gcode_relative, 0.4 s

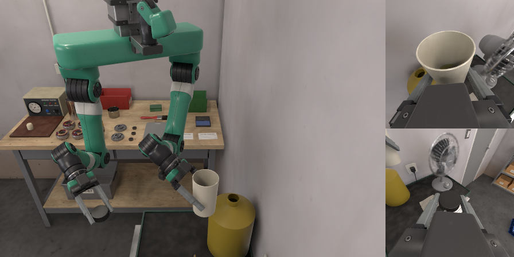R 364 -243 327, 84 27 -47, 31 -95 0, 51. L 463 68 357, 70 49 -52, 59 -81 3, 75. Base. Camera 986 -230 1002, -76 36 -54, 42 91 1

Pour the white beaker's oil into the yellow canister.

T1 G91 G1 X0.0 Y0.0 Z0.0 A0.0 B0.0 C0.0 S41.3
T2 G91 G1 X32.2 Y17.6 Z-54.9 A-12.1 B-8.5 C0.6 S68.9
